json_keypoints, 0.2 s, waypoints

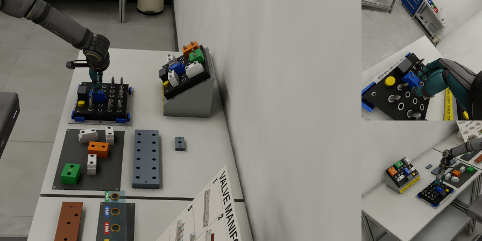R 429 156 86, 1 0 -100, -1 100 0, 29, tips 12 18 105, 18 60 105, 3 61 105. Base. Camera 569 -1222 880, 8 83 -55, 100 -5 8
{"arm": {"points": [427.8, 156.2, 205.7, 428.8, 131.7, 85.7, 428.3, 181.0, 85.8], "thumb": [12.2, 18.5, 104.6], "index": [17.9, 60.1, 105.3], "middle": [3.2, 60.6, 105.2]}, "base": [0.0, 0.0, 0.000]}

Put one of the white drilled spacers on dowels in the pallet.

{"arm": {"points": [413.9, 95.0, 213.4, 416.9, 70.6, 93.5, 410.5, 119.0, 93.4], "thumb": [12.4, 18.3, 104.7]}, "base": [0.0, 0.0, -0.001]}
